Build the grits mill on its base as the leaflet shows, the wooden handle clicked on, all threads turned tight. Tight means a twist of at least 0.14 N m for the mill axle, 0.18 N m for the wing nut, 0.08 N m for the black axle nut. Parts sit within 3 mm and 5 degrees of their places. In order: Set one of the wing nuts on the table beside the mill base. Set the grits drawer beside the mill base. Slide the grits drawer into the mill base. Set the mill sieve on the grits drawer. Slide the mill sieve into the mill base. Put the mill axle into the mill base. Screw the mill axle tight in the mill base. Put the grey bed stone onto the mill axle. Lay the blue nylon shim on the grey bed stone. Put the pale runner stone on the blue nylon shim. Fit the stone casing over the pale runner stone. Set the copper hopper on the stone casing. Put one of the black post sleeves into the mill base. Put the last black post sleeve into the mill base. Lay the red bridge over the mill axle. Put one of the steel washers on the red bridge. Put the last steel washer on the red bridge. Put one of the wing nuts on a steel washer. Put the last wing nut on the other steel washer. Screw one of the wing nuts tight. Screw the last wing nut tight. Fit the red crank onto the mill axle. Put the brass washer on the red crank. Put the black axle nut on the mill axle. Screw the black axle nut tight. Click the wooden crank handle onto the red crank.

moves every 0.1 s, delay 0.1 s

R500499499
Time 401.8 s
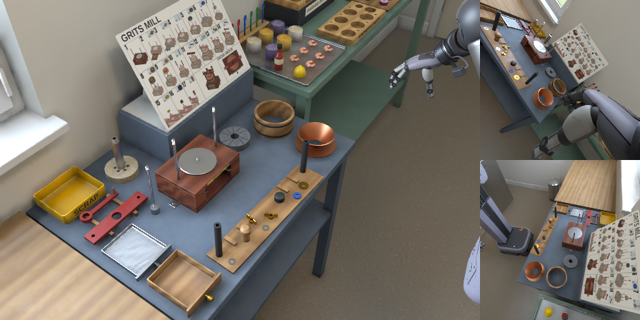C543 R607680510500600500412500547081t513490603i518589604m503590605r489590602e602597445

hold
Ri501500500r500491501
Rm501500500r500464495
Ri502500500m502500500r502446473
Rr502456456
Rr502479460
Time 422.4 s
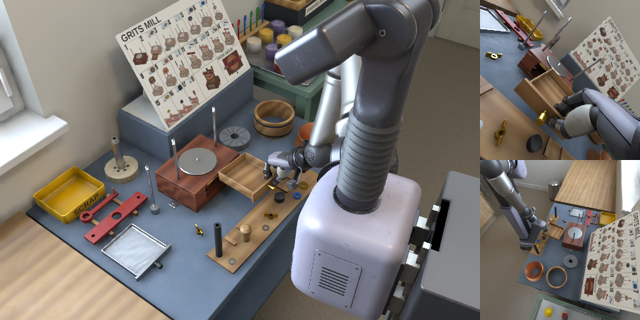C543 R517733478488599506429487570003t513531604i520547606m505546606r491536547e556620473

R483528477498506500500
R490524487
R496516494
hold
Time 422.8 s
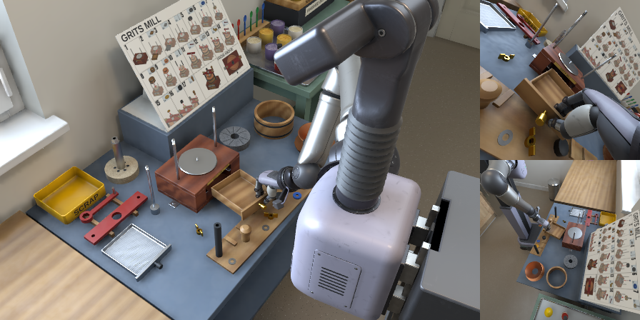C543 R512742471489599505434489574003t513531604i520547606m505546606r491536547e558635477

R499503499500500500500
R499500499t507541471i494474485m498476483
hold
hold
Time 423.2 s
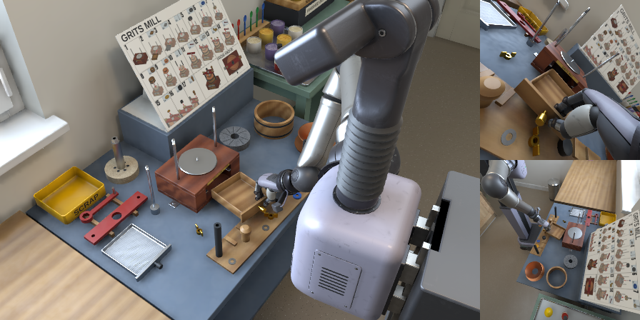C543 R512743471490599505434489574003t512531604i520546606m505546606r491536547e559638477

R498500500
R496501502499501499500
R494502503
R493502504
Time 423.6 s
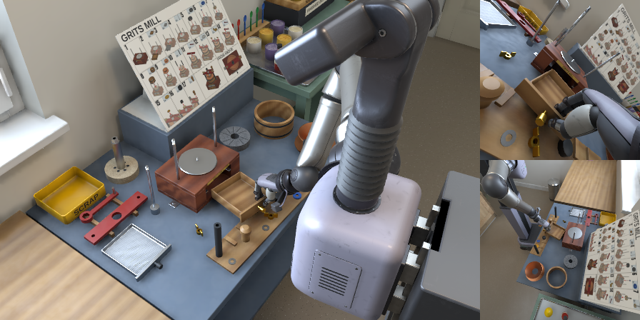C543 R511744471490599504434490575003t512531604i520547606m505546606r491536547e559638478

R493502503e501505500
R493503503
R494503501501499500500
R493502499501498501500
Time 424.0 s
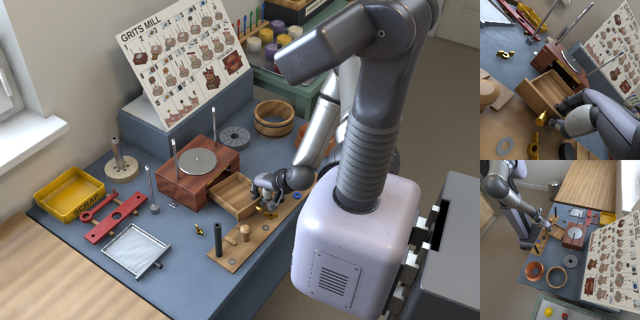C543 R509745472491599504434491575003t512531604i520547606m505546606r491536547e559639478

R492501498501497501500
R492500499501496501500
R493500502501495501500
R495500505501495501500
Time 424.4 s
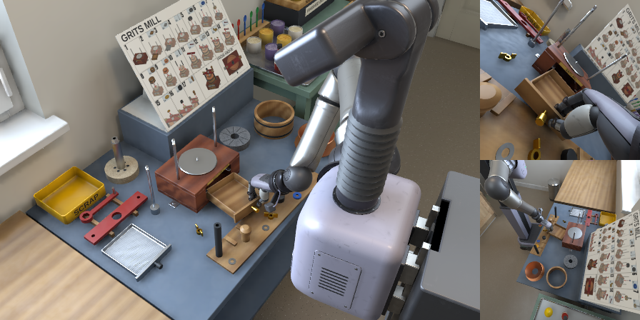C543 R507746472490599504432490573003t512531604i520547606m505546606r491536547e558641478

R496501506501496501500
R497501506501496501500
R497500504
hold
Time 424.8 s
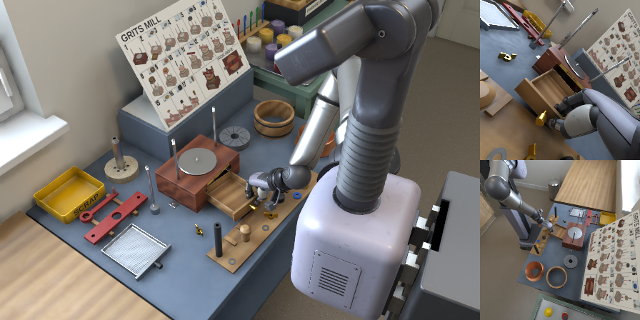C543 R506746474488599505429488569003t512531604i520546606m505546606r491536547e558640478

hold
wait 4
R499500499
hold
hold
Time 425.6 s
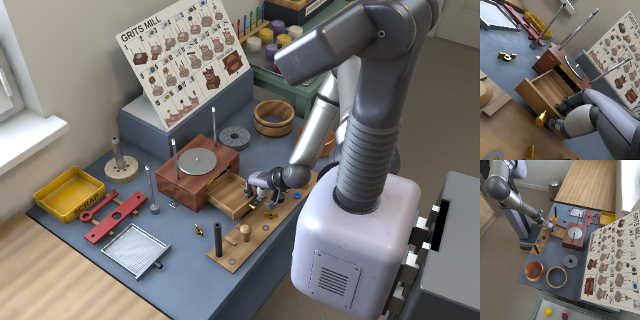C543 R505746475488599505428488569003t512531604i520547606m505546606r491536547e558640478

hold
R499500504501498501500
R498500508501495501500
R497501513502493502500
R496502516502492502500
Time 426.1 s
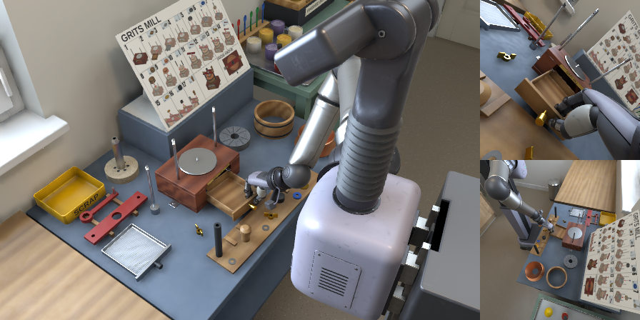C543 R505746476488599505427487567003t512531604i520547606m505546606r491536547e558641478

R495502516502492502500
R493503516502493502500
R490503514502496503500
R487503512502498503500
